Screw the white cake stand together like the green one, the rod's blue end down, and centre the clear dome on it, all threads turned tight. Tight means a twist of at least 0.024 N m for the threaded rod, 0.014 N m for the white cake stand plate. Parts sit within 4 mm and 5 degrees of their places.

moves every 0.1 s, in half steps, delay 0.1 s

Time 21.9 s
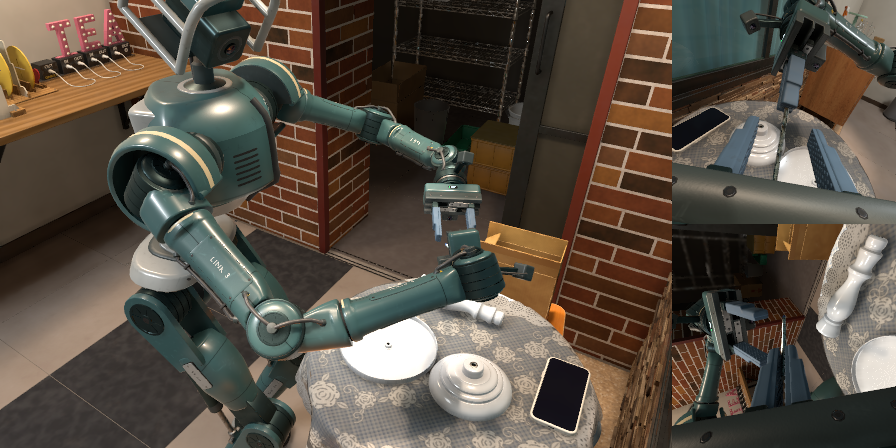C533 R554642449507549587514586451005e478634394 L556641465496529404400500504058e520631582

R508500474474496502500 L521560519519480505500
R509498466472496500500 L522566515521478505500e507470509
R509496464470494500500 L520564511523476505500
R509496462470494500500 L517560508523474507500
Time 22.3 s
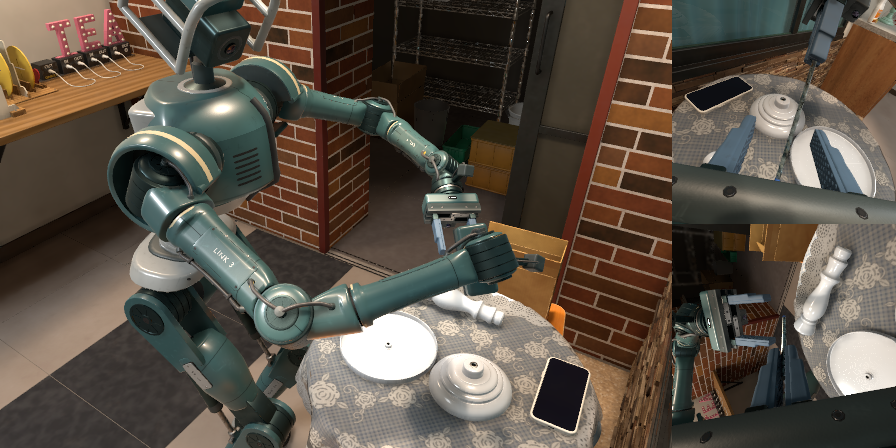C533 R555641442504566575515574435005e481626394 L560655468510543410401497487058e521624584

R509496462469494499500 L515554506522474509500
R507494463469496499500 L515548504522476509500
R505492465467494499500 L515542504522476509500
R505492467467494499500 L513538504520474511500
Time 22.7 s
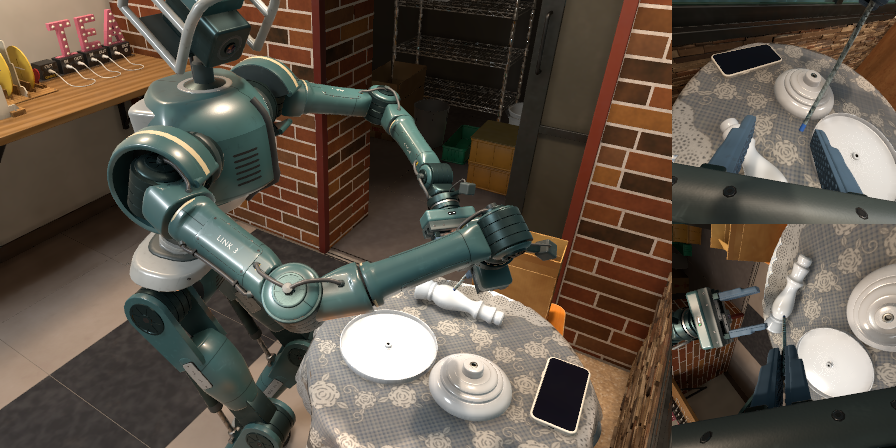C533 R557640434502581558519557420005e485617394 L564666469523558421405494469058e525617580

R505494467469494499500 L513536504520472511500
R505494467469494499500 L510532502520472511500
R503492467469494499500 L510528502520474511500
R504492471469494499500 L509524503520474511500
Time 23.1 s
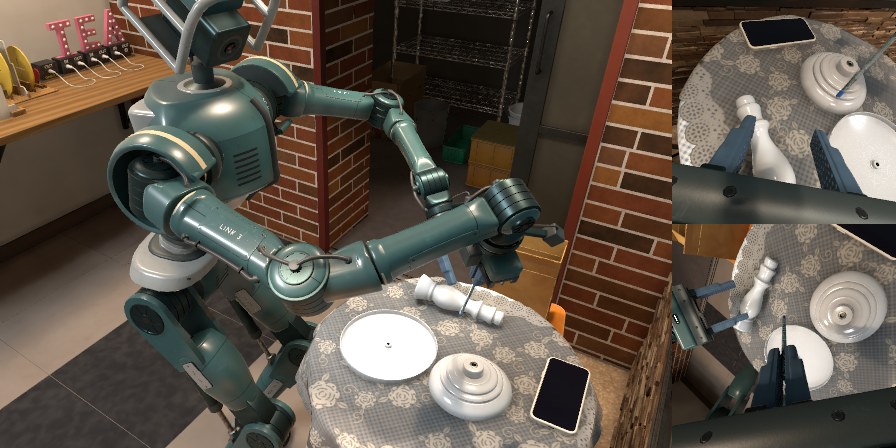C533 R558639427500593538523537410005e487610395 L566673470531570436414493449058e527619575

R502492471467494499500 L507520503520474511500
R502492473467494499500 L505518503518474513500
R500492476469494499500e505470503 L505518503518474513500e512490460
R501492478471496498500e502468500 L503516504520476513500
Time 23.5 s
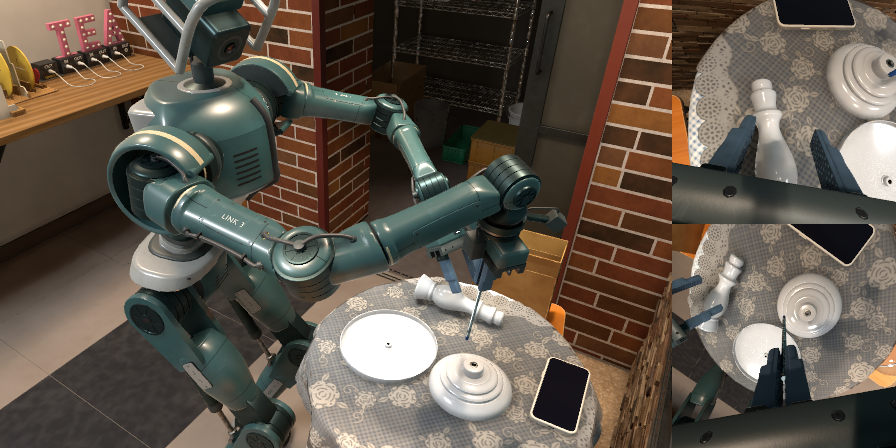C533 R558637421500599514528514405005e489604396 L567677471535581454427493432058e529619567

R501494482475496498500e502478502 L503512504520476513500
R500496488484496498500e502482502 L501510504518476515500e502496475
R499498494490498500500 L499510506518476515500e506492461
L497508507520476515500
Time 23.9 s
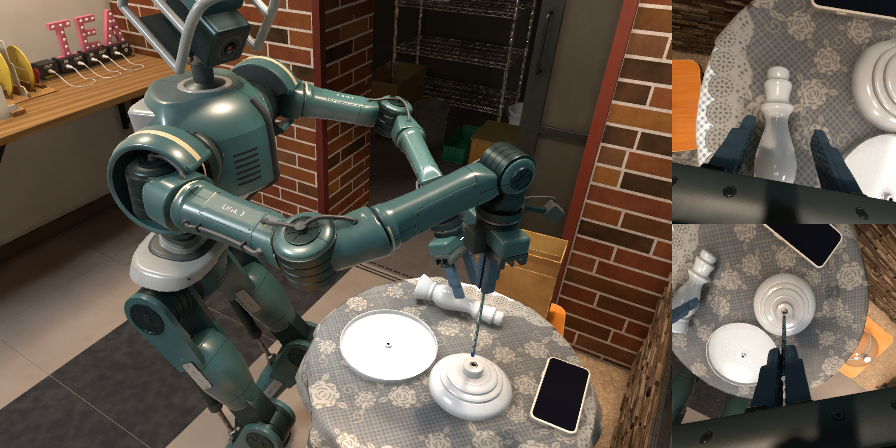C533 R558636418501600501530500405005e489600396 L568679472532590472441496419058e531617558

R500500500 L499504504518480513500
L499502504511486508500
L499500504505492505500
L498500502502496502500
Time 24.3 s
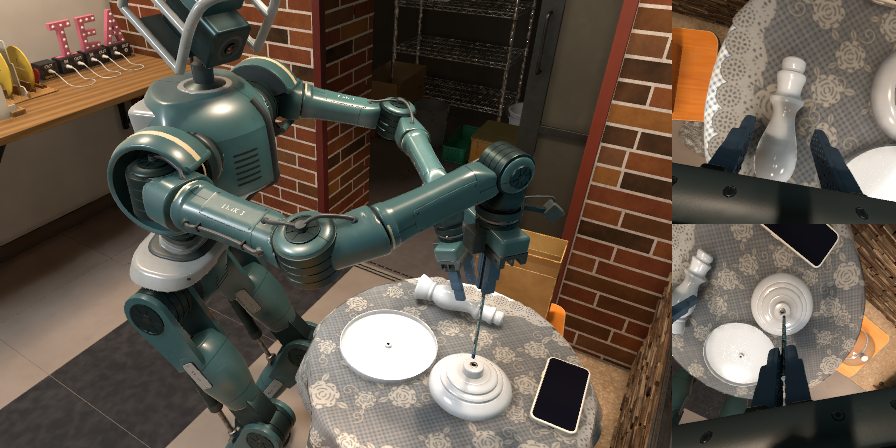C533 R558636418500600500530500405005e489600396 L567680473528595484451500413058e531616552

L500500500
hold
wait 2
R502504500
R502506500
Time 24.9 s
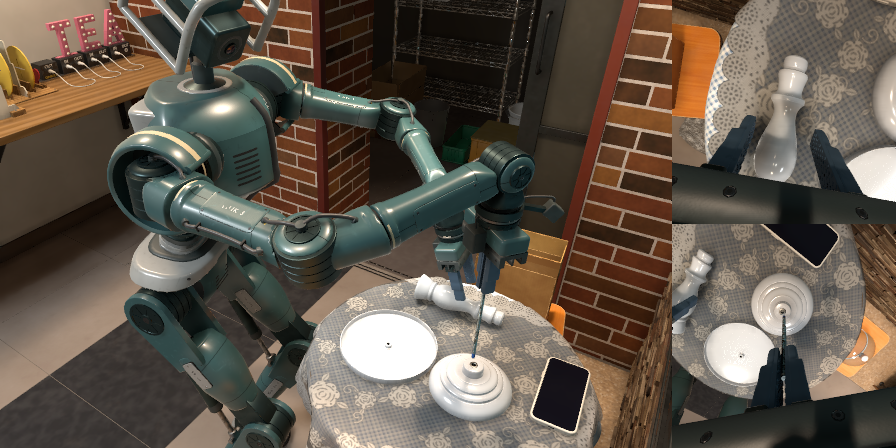C533 R558636418501600500530500405005e489600396 L567680473528595485451500413058e531616552

R502510502
R502510502
R502510502502500502500
R502510502
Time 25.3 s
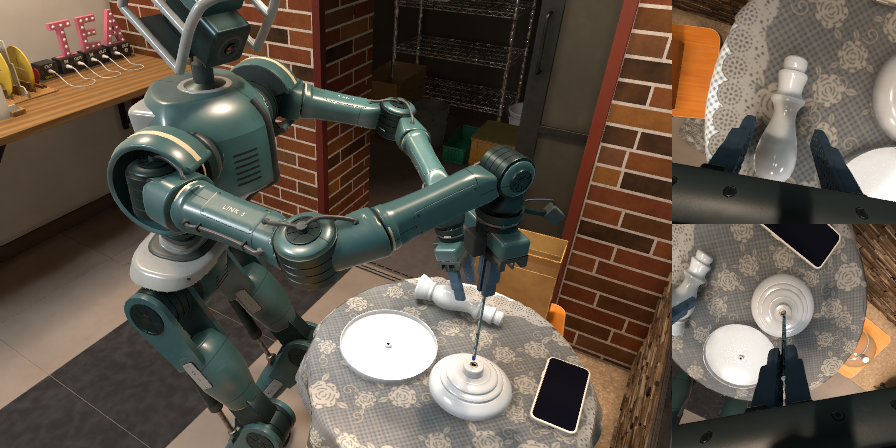C533 R559638418500600500530500405005e489601397 L567680473528595485451500413058e531616552

R504512501
R502512500
R502510500
R500510500
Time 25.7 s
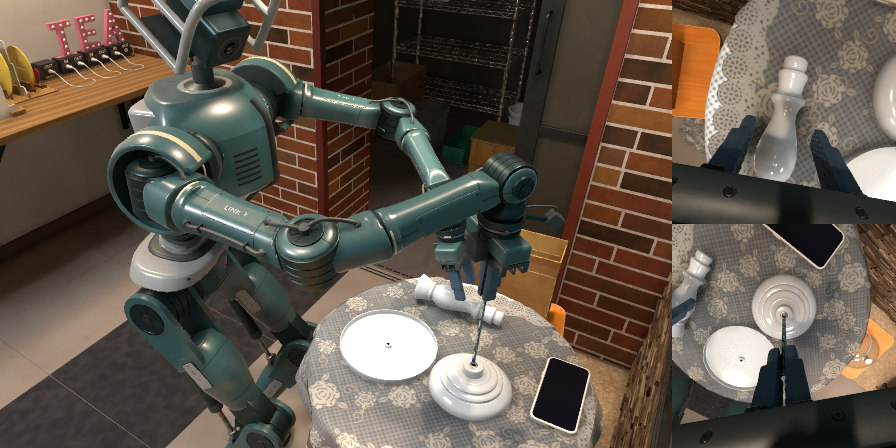C533 R559641419500600501530501405005e489602397 L567680473528595485451500413058e531616552

R500510500
R500510500
R500500500
hold
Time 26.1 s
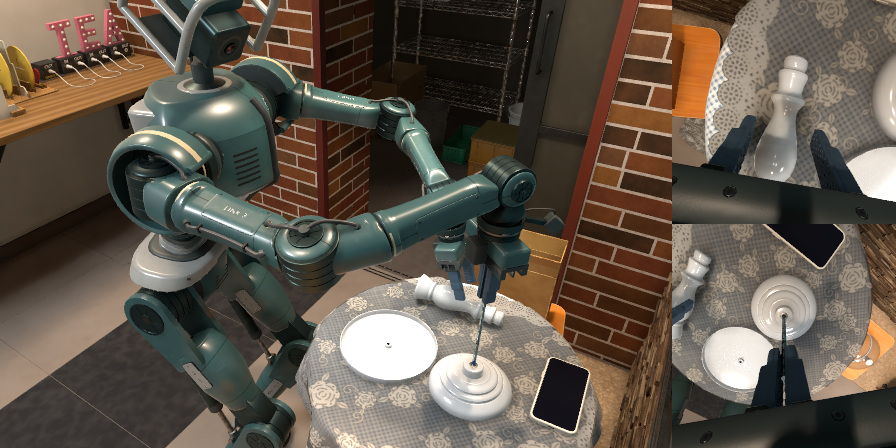C533 R559641419500600501530501405005e489603397 L567680473528595485451500413058e531616552

hold
hold
hold
hold
R500500500500546500500
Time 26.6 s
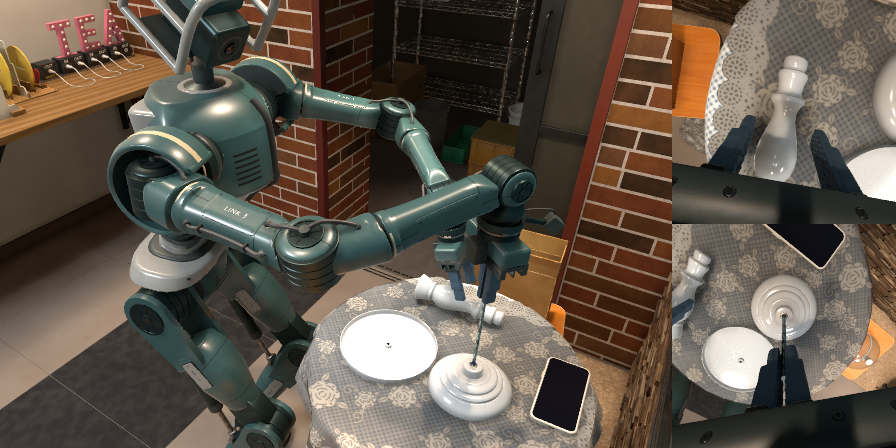C533 R559642419500600501530501405005e489603397 L567680473528595485451500413058e531616552

R500500500500590498500
R500502500500606498500
R502502500500608500500
R502500500500610500500
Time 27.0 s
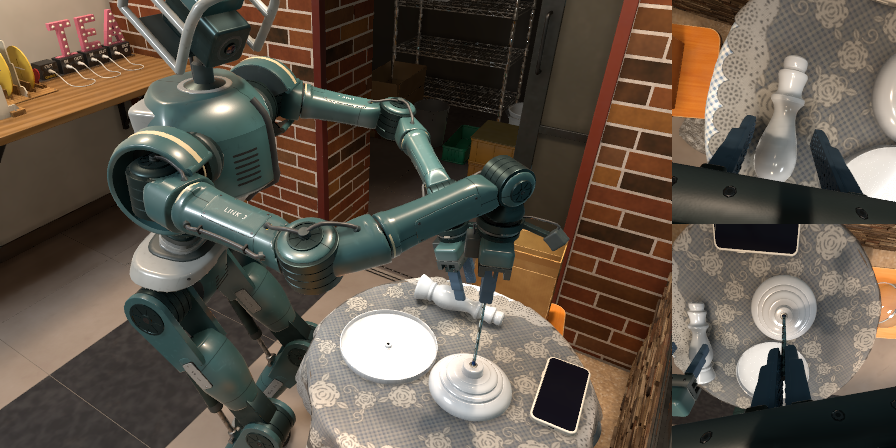C533 R559642419500600501458501409005e489604397 L567680473528595485451500413058e531616552

R500502500500610498500
R500500500500610498500
R500500500500608500500
R502500500498608500500
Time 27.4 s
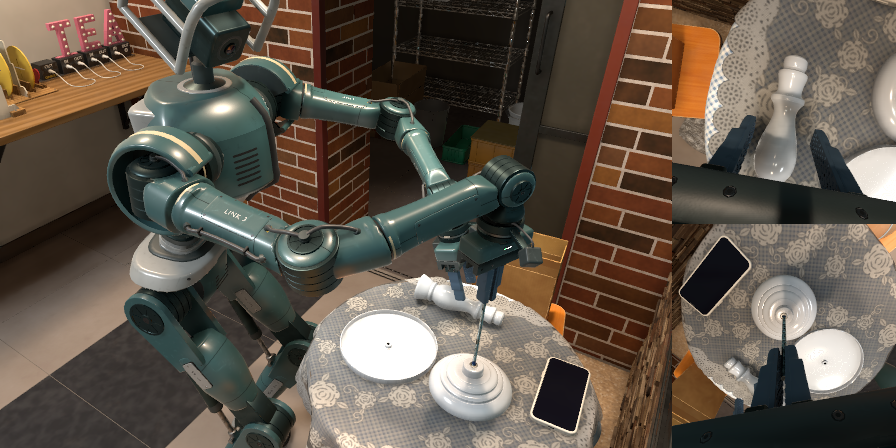C533 R559642419500600502405501468005e489605397 L567680473528595485451500413058e531616552

R500500500498610500500
R500500500498610500500
R500500500498610500500
R500500500498608500500
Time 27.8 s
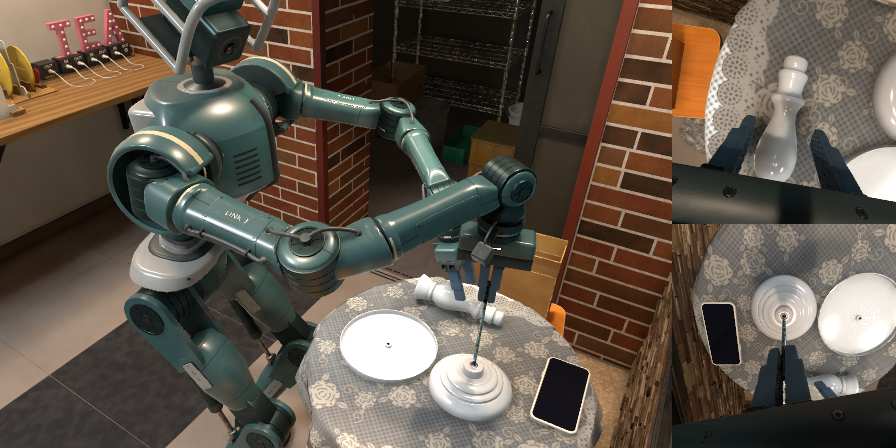C533 R559642419500600501412499548005e490606398 L567680473528595485451500413058e531616552

R500500500500594500510
R500500500500518500500
R500500500500436500500
R500500500500396500500
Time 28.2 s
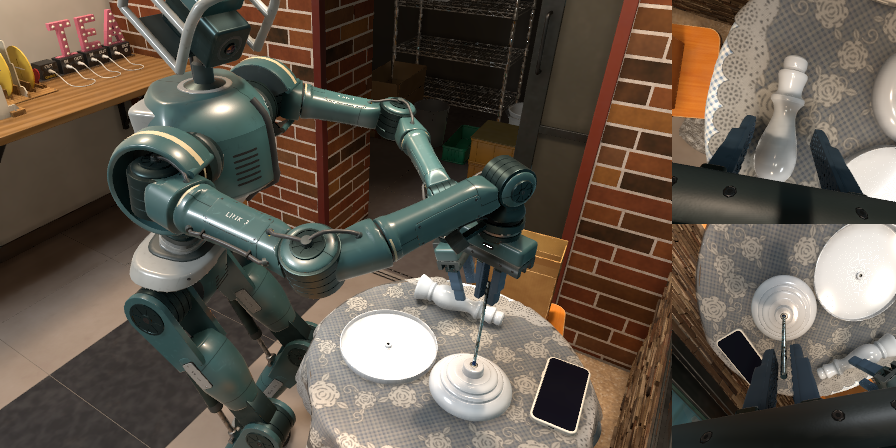C533 R559642419500600501421499561015e490606398 L567680473528595485451500413058e531616552

R500500500500388500500
R500500500500388500500
R500500500500388500500
R500500500500390500500
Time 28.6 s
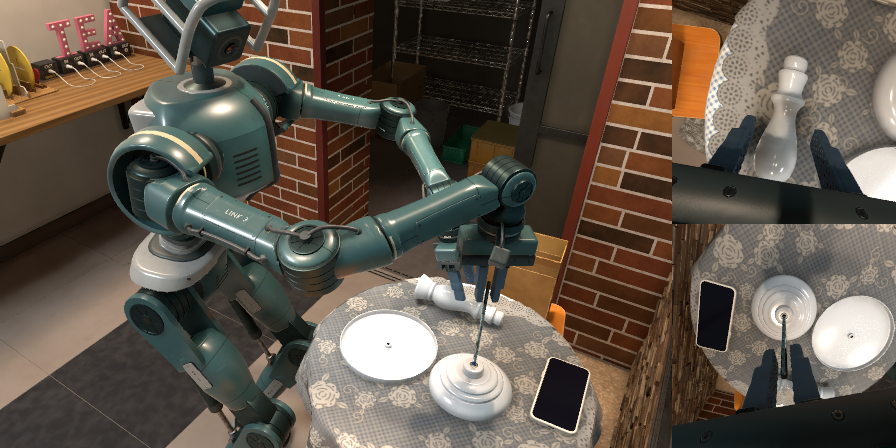C533 R559642419500600501402500482015e490604398 L567680473528595485451500413058e531616552

R500500500500388500500
R500500500500388500500
R500500500500388500500
R500500500500388500500
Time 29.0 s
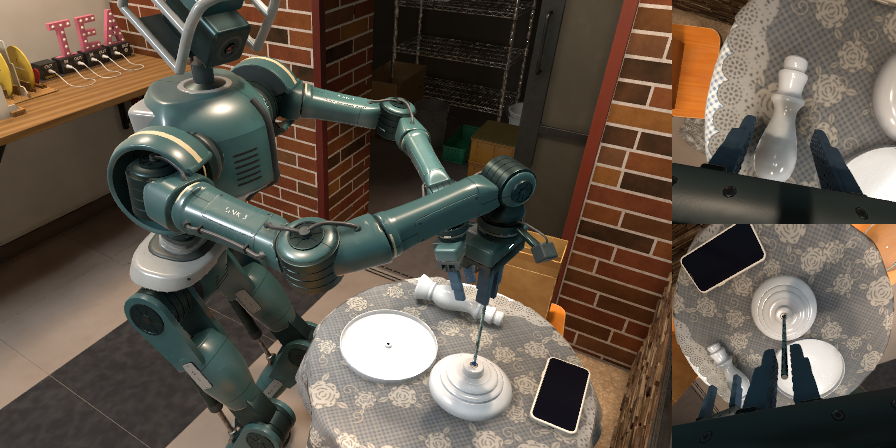C533 R559642419500600501447501415015e489603397 L567680473528595485451500413058e531616552

R500500498500388500500
R500500498502388500500
R500500500502390500500
R500500500500388500500
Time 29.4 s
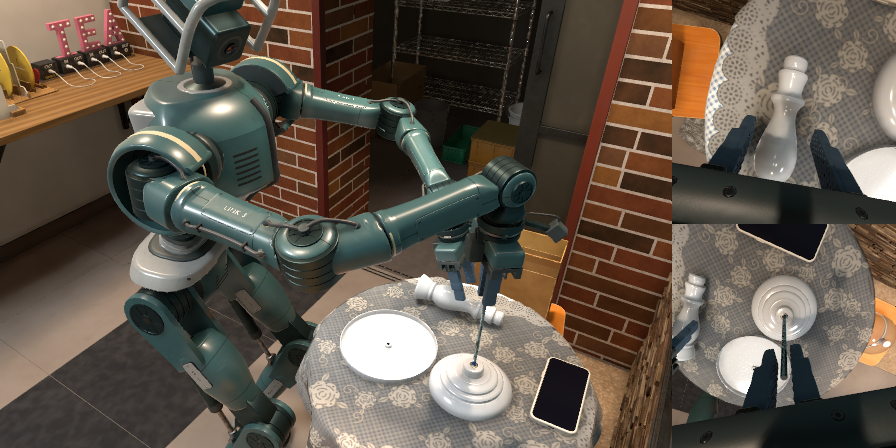C533 R559642419500600502528502404015e489602397 L567680473528595485451500413058e531616552

R500500500500388500500
R500500500500388500500
R500500500500390500500e500504502
R500500500500388500500
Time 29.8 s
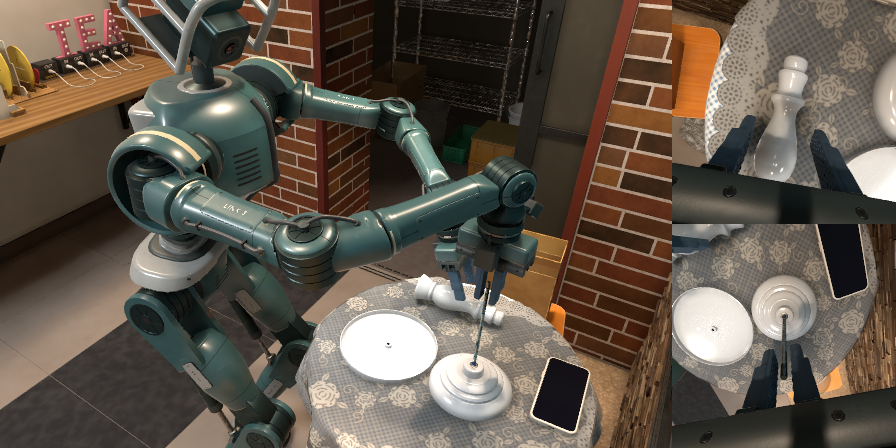C533 R559642419500600501590501456015e489601397 L567680473528595485451500413058e531616552

R500502500500388500500
R500500500500390500500
R498500500500388502500
R500500500500388502500
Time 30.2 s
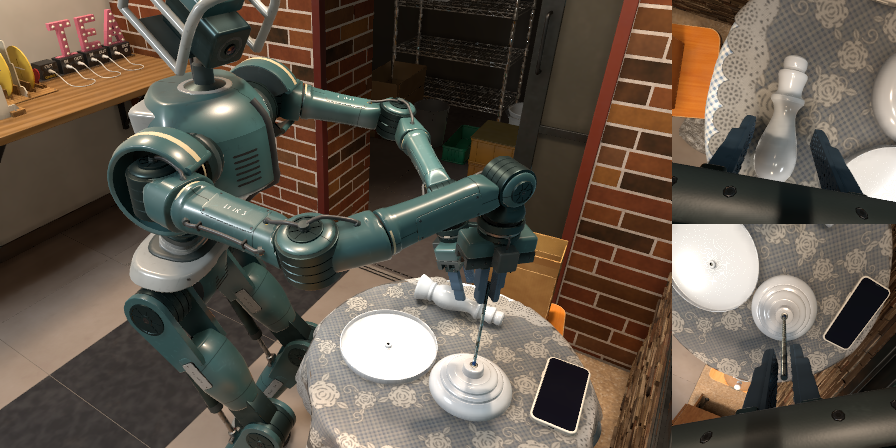C533 R559642419499600501593500538015e489601397 L567680473528595485451500413058e531616552

R500500500502388500500
R500498500502388500500
R500500500500388500500
R500500500500388500500
